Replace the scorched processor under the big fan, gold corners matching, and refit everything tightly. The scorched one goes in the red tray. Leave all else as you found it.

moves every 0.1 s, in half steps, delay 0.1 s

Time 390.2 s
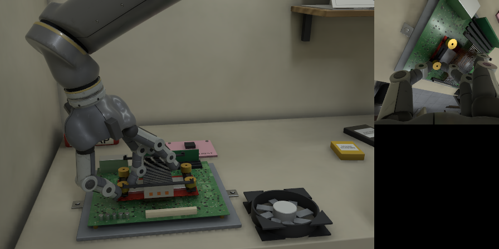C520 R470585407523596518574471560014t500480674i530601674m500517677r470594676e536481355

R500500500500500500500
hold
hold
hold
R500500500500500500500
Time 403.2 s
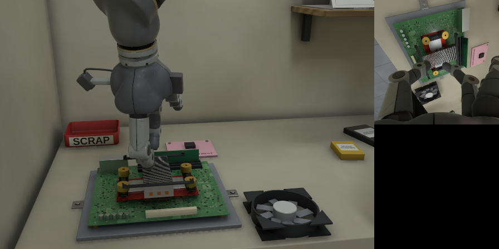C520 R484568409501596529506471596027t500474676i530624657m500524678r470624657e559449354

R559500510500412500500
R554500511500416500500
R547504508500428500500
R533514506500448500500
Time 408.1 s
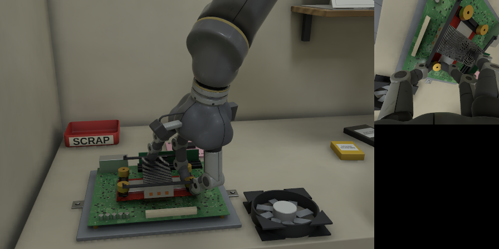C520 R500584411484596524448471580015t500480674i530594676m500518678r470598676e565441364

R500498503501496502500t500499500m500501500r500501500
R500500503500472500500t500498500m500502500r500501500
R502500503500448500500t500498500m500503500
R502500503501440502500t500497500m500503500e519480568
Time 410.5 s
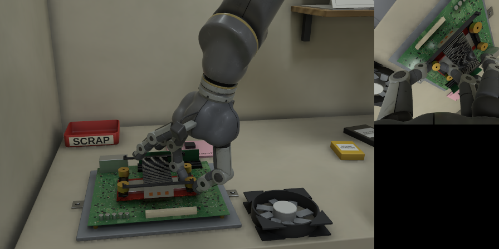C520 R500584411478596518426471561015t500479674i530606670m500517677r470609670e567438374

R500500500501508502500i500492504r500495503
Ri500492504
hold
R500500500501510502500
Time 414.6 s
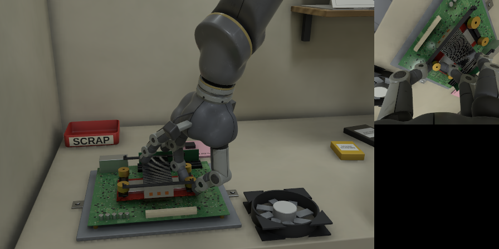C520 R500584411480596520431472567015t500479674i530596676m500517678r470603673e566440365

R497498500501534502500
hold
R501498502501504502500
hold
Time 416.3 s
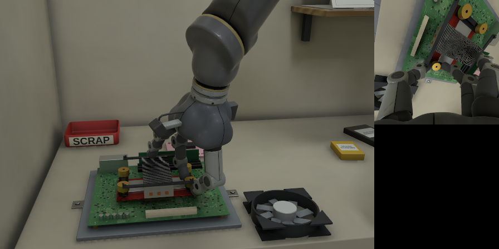C520 R500584411484596524449471581024t500475674i530597675m500522678r470604672e564444355

Rt500500501i500513493m500502500r500511492
Ri500516490r500513491
Ri500516490r500510493
R500492500t500500501i500513491r500513489
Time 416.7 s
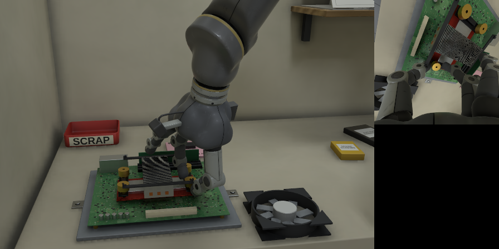C520 R500584411484596524449471581027t500474675i530608669m500524678r470610669e564444355

R500476500t500499501i500509493r500509492
R500458500i500508494r500509492
R500446500
R498446504500488500500
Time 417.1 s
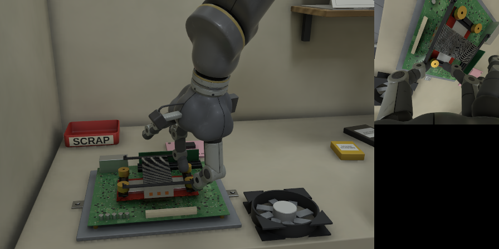C520 R501579411484596524449471581029t500472676i530621660m500524678r470617663e567442354

R499456508500466500500t500501500r500503497
R499472516500452500500r500503497
R500488517500448500500
R499498516500448500500r500503497
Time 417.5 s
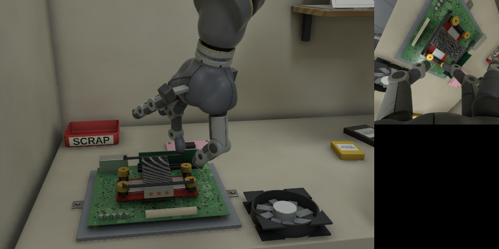C520 R500570413479596520432471567028t500473676i530624657m500524678r470618662e575435362

R499500516500448500500r500503497
R500500517499448498500r500503497
R500500517497448500500i500500499
R499500516498446501500r500505496e507496559
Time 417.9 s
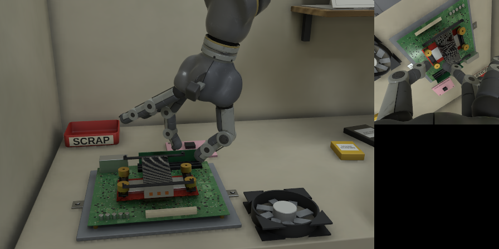C520 R500570416473596511411471534028t500473676i530624657m500524678r470616664e578431378

R497498517500444500500i500501499e505500553
R497498517500442500500i500505496e503504557
R499500520498440501500i500505496r500505496e500506556
R498500521498436501500i500503497r500505496e496510557
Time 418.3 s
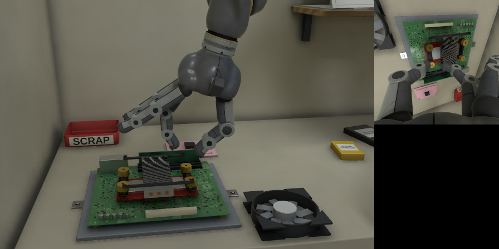C520 R499569420471596499405471493028t500473676i530622659m500524678r470620662e579431391

R496500522500428500500r500504496e492516557
R496502522500424500500
R496502522499424498500i500503497r500503497
R496504522499430498500r500503497
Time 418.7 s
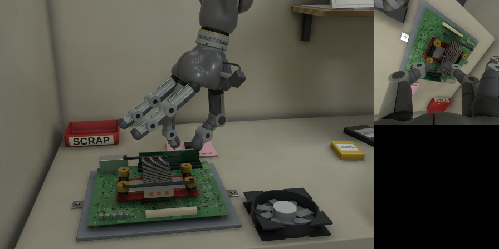C520 R499570424476596484422471444028t500473676i530622659m500524678r470622660e578434403

R498516514498456501500
R501526504498484501500
R500516500500496500500i500503497
R499504498r500503497
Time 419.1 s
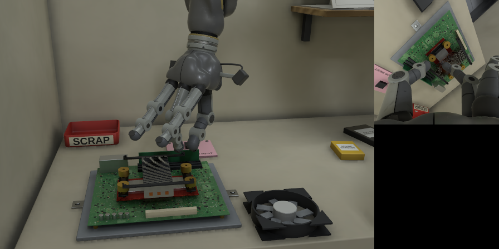C520 R498573427483596476446470421028t500473676i530623659m500524678r470621661e574439411

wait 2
Rr500503497
hold
Rr500503497
Rr500503497
R500504500500498500500r500506494
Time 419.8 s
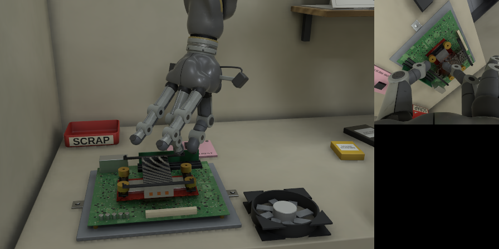C520 R498573427483596476446471421028t500473676i530622659m500524678r470618663e574439411

R500516500500492500500
R500528500500484500500
R498534501500476500500
R500534503500472500500
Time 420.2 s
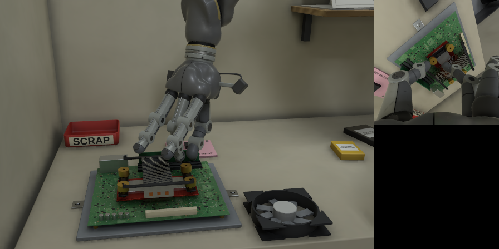C520 R498578427486596474454471416028t500473676i530622659m500524678r470619662e572441413

R500530500500472500500
R500524500500476500500
R500512500
R500504500500496500500
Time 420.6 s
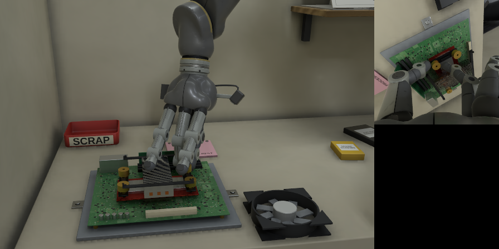C520 R498584427491596472471471409028t500473676i530622659m500524678r470619662e567447418

hold
hold
Rt500505500i500502498m500495500
hold
Rt500505500m500495500
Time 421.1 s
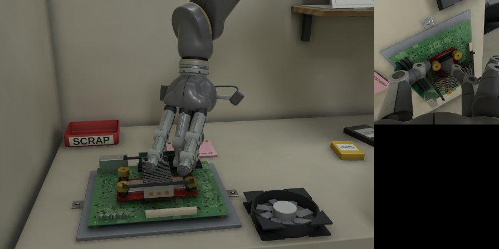C520 R498584427491596472472471409027t500474676i530622659m500524678r470619662e567447418

Rt500501500i500503497m500495500
Rt500502499m500499499
Rt500515494i500501499m500478491r500504497
Rt500528487i500498502m500461478r500501500
Rt500531485i500494504m500457475r500496503
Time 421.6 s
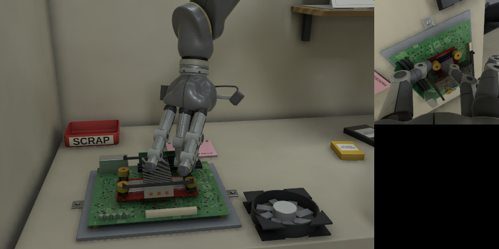C520 R498584427491596472472471409019t500477676i530621661m500519678r470619662e567447418

R502498499500504500500t500532484i500493506m500454471r500492506
R502498499500522500500t500533483i500492506m500452469r500492506
R502498499500538500500t500532483i500492505r500495503e506486481
R502498499500542500500i500492505
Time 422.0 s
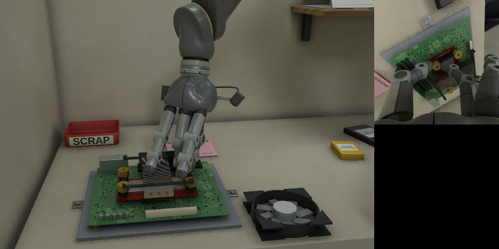C520 R498584427489596473464471411015t500480675i530613666m500518678r470610669e568446417

R502498499498540501500
R503498498498526501500i500493504r500503498
hold
Rt500531484i500494503
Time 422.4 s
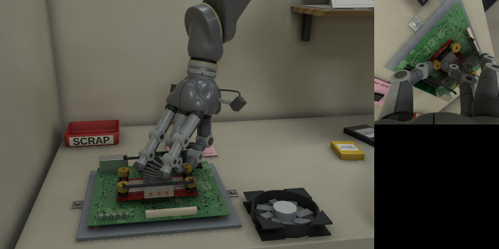C520 R498584428482596478442471424014t500481674i530605671m500518678r470604673e569444414

Ri500496502
R504498495497506500500i500496502
R505496494497530500500
R505496494498546501500
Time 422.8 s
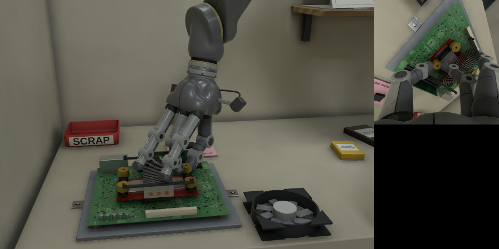C520 R498584428482596478441471425014t500481674i530599675m500518678r470605672e569444414

R507496493498532501500i500498501m500452468r500503498
hold
R504498492499504498500
R506498491499502498500
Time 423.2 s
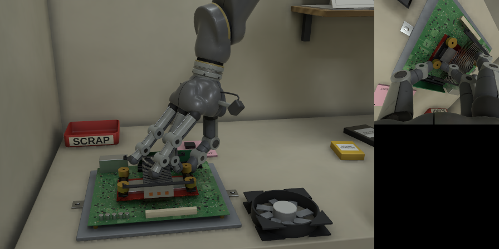C520 R498584428476596482426471440014t500481674i530597676m500517678r470605672e570442411

R506498491
R502498499500500500500
hold
hold
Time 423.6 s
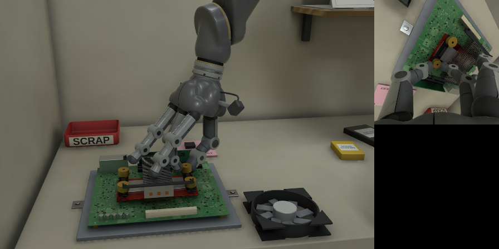C520 R497584429475596483426470439011t500482674i530597676m500516677r470605672e570442411

Rt500527486i500499500m500455469
Rt500522490m500462477
Rt500509497m500484493r500501499
Rt500499500i500501500m500501500r500501500
Rt500498500m500502500
Rt500497499m500502499r500502499
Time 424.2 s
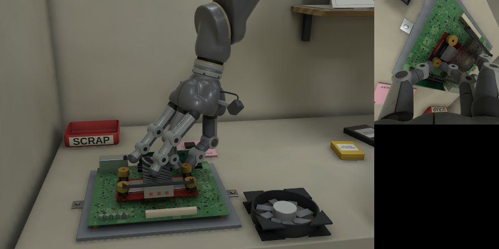C520 R497584429475596484426471440012t500482674i530596676m500517678r470604673e570442411

R503502493t500497499m500503499
Rt500494501i500513493m500506500r500509494
Rt500492502i500516490m500507500r500514490
Ri500516490m500508501
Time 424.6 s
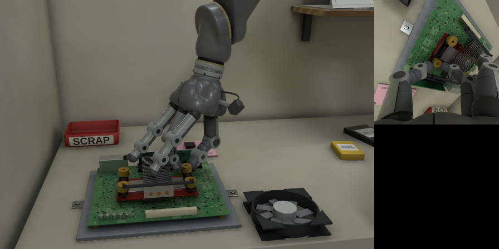C520 R498584429476596483426470440019t500478674i530602673m500520677r470609670e570442411

Rt500497501i500513490m500508501
Ri500513490m500508502r500506494
Ri500510492m500509502r500506495
Ri500507494r500506495
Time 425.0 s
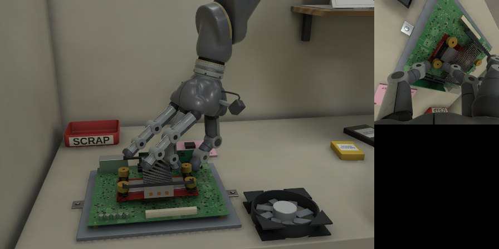C520 R498584428476596483426470440026t500473675i530620661m500522677r470619661e570441411

Rm500509502
Rm500509502
Rm500509502
R500502493499498498500m500510503
R502502489498494497500
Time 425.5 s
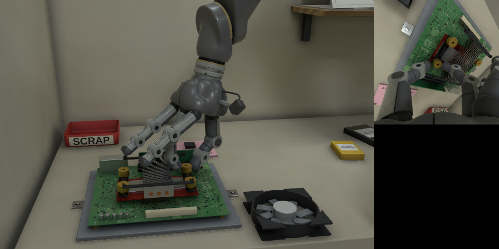C520 R498584428476596483426470440027t500473675i530624657m500523677r470625657e570441411

R499502491498470497500
R495504496499440498500
R494504502500426500500
R497502502500426500500m500503500
